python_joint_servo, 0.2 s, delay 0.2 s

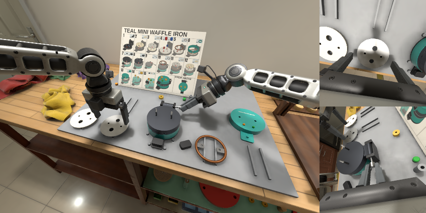R joints 81 44 -91 85 127 -55 136, 501 -89 65, 0 74 -68, 94 -24 -26, 14. L joints 110 42 -118 104 102 -73 -138, 439 185 63, 0 0 -100, -26 -97 0, 110. Torso joints 396. Base. Head 1 42. Camera 124 2 406, 74 1 -67, 2 -100 0
right.servo_j([1.419, 0.775, -1.586, 1.491, 2.209, -0.963, 2.368])
right.gripper.move(0.014)
left.servo_j([1.926, 0.729, -2.060, 1.821, 1.774, -1.272, -2.404])
left.gripper.move(0.110)
torso.move(0.396)
base.move(0.000, 0.000, 0.000)
head.move(0.018, 0.733)

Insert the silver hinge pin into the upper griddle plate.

right.servo_j([1.420, 0.746, -1.587, 1.480, 2.200, -0.953, 2.385])
right.gripper.move(0.008)
